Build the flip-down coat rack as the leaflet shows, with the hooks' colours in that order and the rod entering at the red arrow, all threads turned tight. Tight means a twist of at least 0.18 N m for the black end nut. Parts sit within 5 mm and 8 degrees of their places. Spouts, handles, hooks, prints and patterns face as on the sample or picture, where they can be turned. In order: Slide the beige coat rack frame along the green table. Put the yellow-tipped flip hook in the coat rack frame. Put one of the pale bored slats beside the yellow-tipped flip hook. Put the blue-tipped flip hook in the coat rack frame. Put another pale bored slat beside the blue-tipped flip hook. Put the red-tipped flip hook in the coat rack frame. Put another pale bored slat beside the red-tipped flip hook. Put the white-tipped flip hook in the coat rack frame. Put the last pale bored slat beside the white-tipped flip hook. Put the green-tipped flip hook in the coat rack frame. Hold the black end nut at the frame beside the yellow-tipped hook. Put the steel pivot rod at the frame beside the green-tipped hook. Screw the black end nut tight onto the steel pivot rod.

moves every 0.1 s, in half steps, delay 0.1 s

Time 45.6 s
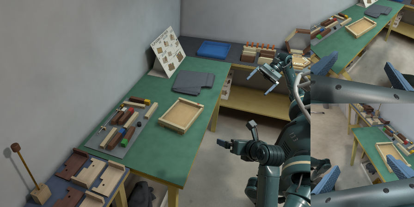C537 R625684516426549454434461564110e705721540 L565676413480556580597520510110e570701319

hold
R500496500 L500496500
R500488500e500488500 L500488500e500488500
R500476500e500476500 L500476500e501476498
R500466500e500466500 L500466500e500466500
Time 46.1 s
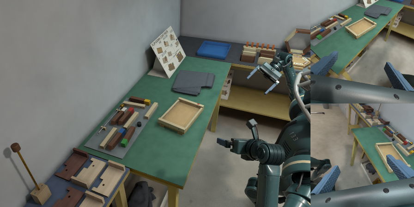C537 R625682516426549454434461564110e705720541 L565674413480556580597520510110e570700319

R500456500e501456503 L500456500e497456501
R500452500e501452503 L500452500e497452501
R500454500e499454502 L500454500e499454502
R500456500e500456500 L500456500e499456502
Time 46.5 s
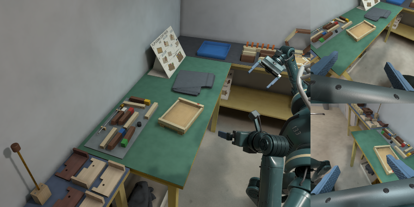C537 R625672516426549454434461564110e705710541 L565664413480556580597520510110e569690319

R500458500e500458500 L500456500e500458500
R500458500e500458500 L500458500e500458500
R500462500e500462500 L500462500e501460498
R500464500e500464500 L500464500e500464500
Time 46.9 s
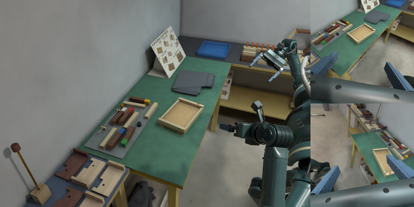C537 R625663516426549454434461564110e705701541 L565655413480556580597520510110e569681319

R500464500e500466500 L500464500e500464500
R500464500e498466499 L500464500e500464500
R500464500e500464500 L500464500e500462500
R500464500e501464498 L500464500e500464500
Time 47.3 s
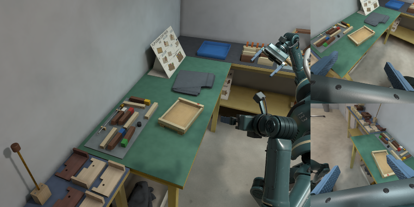C537 R625655516426549454434461564110e705693541 L565647412480556580597520510110e569673319

R500462500e501462498 L500462500e500462500
R500460500e500460500 L500460500e500460500
R500462500e500462500 L500462500e500460500
R500464500e500464500 L500464500e500462500
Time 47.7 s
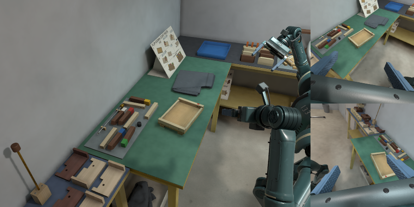C537 R625646516426549454434461564110e705684541 L565638412480556580597520510110e569665319

R500464500e500464500 L500464500e500464500
R500468500e499470497 L500468500e503468499
R500480500e498480495 L500480500e503478497
R500492500e500494496 L500492500
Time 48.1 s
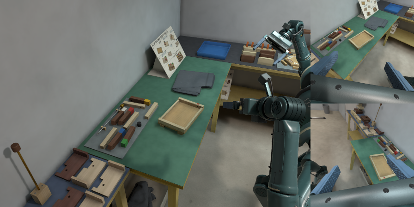C537 R625639516426549454434461564110e705677541 L565631412480556580597520510110e570657319

hold
hold
hold
hold
B504500503
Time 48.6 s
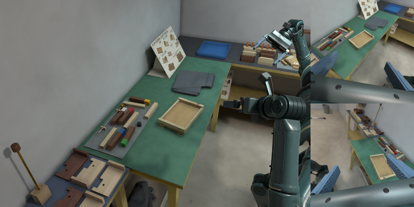C537 R625639516426549454434461564110e705676540 L565631412480556580597520510110e570656319

B514501513
B529503527
B543504539
B552505548
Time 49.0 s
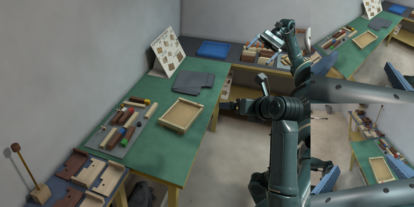C537 R612639517428549450431461561110e694676544 L558630410475556579597521516110e568656317

B557506552
L500500500 B557506552
B552505548
B543504540
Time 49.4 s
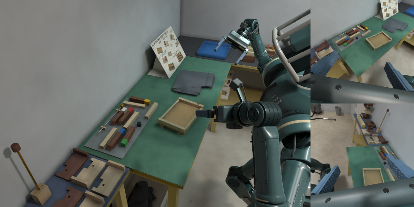C537 R574639516437549440422461549110e652676556 L537631403463556574593520530110e562656313

B530503529
B515502515
hold
B500500500
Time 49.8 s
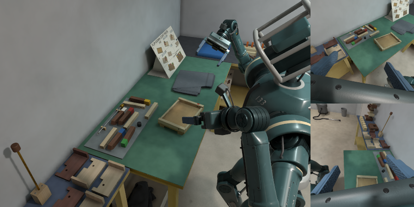C537 R556639514442549435419461543110e626676560 L528631398458556571591520537110e559656309

B501500501
B503500502
B504500503
B505500505
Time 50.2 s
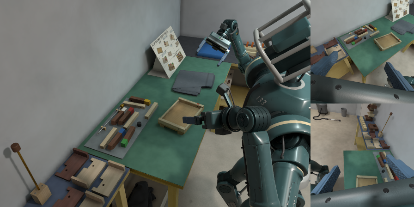C537 R555639514442549435419461543110e626676560 L528631398458556571590520538110e559656309

B506500506
B507501506
B507501506
L500500500 B508501507
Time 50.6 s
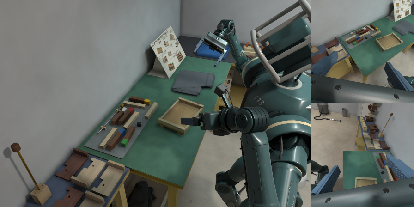C537 R551639513443549434418461542110e621676560 L526631397457556570590520539110e559656308

R500500500 B508500508
B509500508
B509500508
B510501509
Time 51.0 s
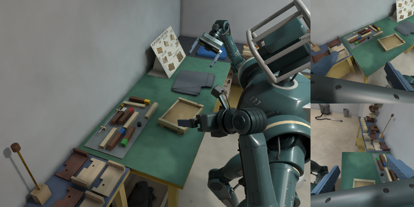C537 R546639512445549433417461540110e615676561 L523631395455556569589520541110e558656308

B510501510
B510501510
B511501510
B511501510
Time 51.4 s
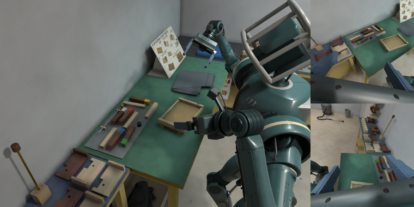C537 R539639510447549431416461537110e607676561 L520631393453556568588520544110e557656306

B511501510
B510500509
B510500509
B510501509
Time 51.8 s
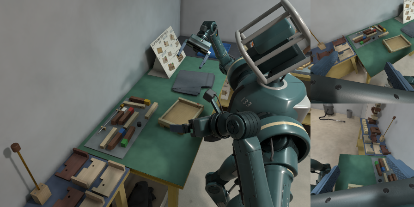C537 R532639508449549430415461535110e598676561 L516631390451556567586520546110e556656305

B510501510
B510501509
B510500508
B509500508
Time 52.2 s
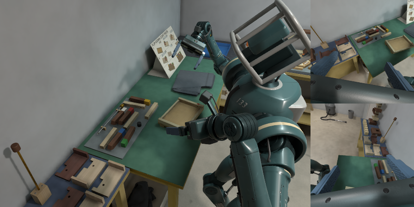C537 R526639506451549428414461532110e590676561 L513631388449556565585520549110e555656304

B508501508
B507501507
B506501506
B506500505
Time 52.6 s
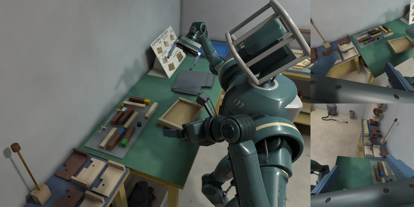C537 R521639505452549427413461530110e584676561 L511631386448556564584520551110e555656303

B505500505
B504500504
B503500503
B503500502
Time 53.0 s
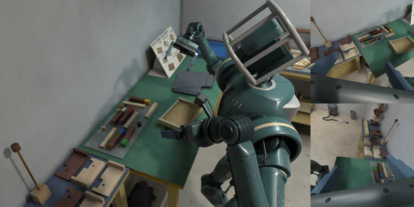C537 R518639504453549427413461529110e579676561 L509631385447556563583520552110e554656302

hold
hold
hold
hold
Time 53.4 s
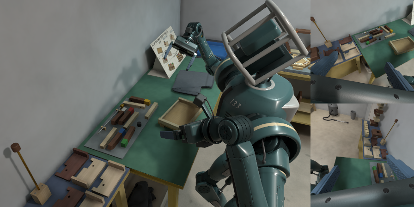C537 R517639503453549426413461529110e578676561 L509631385447556563583520552110e554656302

hold
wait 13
R500516500503494497460
R503534499509488495460
R503558499517480492460
